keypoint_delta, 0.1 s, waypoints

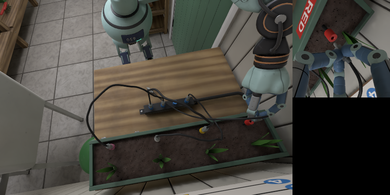R 288 411 110, 13 78 -61, 17 -62 -77, 1, tips 0 -5 141, 11 2 144, -10 2 144. Base. Camera 1353, -7 92 40, 100 8 0

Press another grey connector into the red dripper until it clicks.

R501503503499506504503490488t500513491i474490481m526489481 B500500500
